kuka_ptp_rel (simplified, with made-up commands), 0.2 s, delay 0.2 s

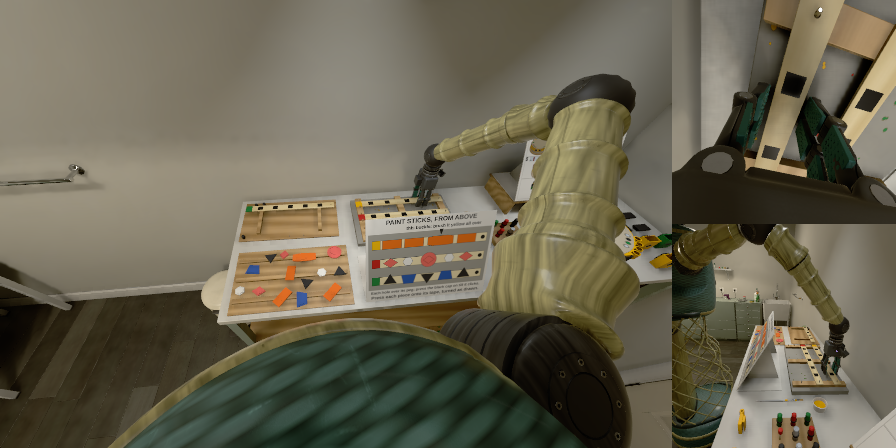R joints 117 61 13 78 -57 -45 -75, 660 -740 48, 0 1 -100, -93 36 1, 44. Torso joints 825. Base. Head -27 50. Camera 119 -37 819, 58 -29 -76, -45 -89 0

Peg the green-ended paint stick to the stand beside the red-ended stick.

PTP_REL {A1 2.95, A2 -1.87, A3 -1.14, A4 2.63, A5 -0.43, A6 -0.67, A7 3.20}
SET_torso({t1 -1.2})
